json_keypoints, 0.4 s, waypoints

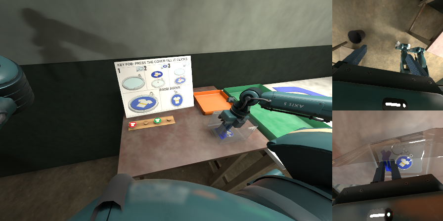R 324 -401 21, 3 21 -98, -14 -97 -21, 17. L 353 456 301, 0 0 -100, 0 -100 0, 110. Base. Head -20 43. Camera 107 -28 469, 69 -25 -68, -34 -94 0
{"right": {"points": [320.4, -425.7, 138.6, 326.8, -382.7, 25.2, 321.4, -418.6, 17.4]}, "left": {"points": [353.3, 455.6, 421.3, 353.3, 390.7, 301.3, 353.3, 520.7, 301.3]}, "base": [0.0, 0.0, 0.000], "head": [-0.350, 0.749]}

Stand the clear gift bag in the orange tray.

{"right": {"points": [323.5, -411.1, 234.2, 327.9, -382.8, 116.2, 322.4, -419.3, 113.1]}, "left": {"points": [353.5, 455.6, 421.2, 353.4, 390.7, 301.2, 353.5, 520.7, 301.3]}, "base": [0.1, 0.0, 0.000]}
